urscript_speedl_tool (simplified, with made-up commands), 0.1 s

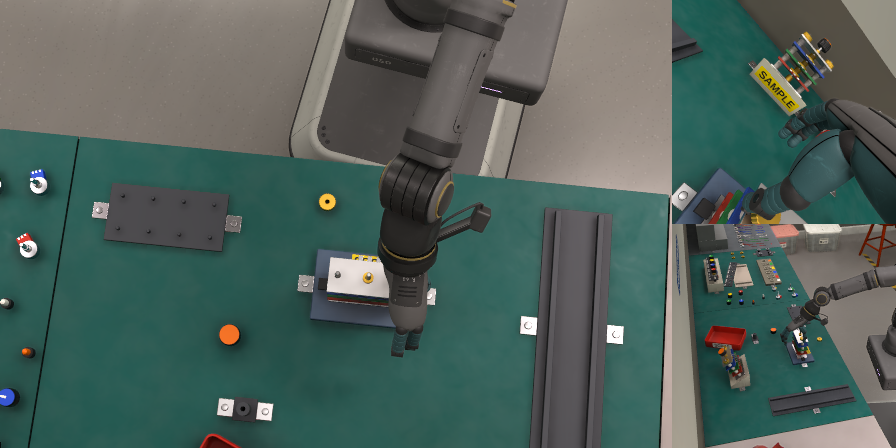R 74 1229 151, 0 100 0, -11 0 -99, 63, tips 15 -1 104, 18 75 106, 3 75 105. Base. Camera 1344, -1 98 21, 100 1 0

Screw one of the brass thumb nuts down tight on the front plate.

speedl(in_tool([-0.092, 0.001, -0.005, 0.00, 0.00, 0.00]), a=5)
rq_move(70)
set_thumb([0.006, 0.014, 0.010])
set_index([0.000, 0.000, 0.000])
set_middle([0.000, 0.000, 0.000])
set_base([0.000, 0.000, 0.00])
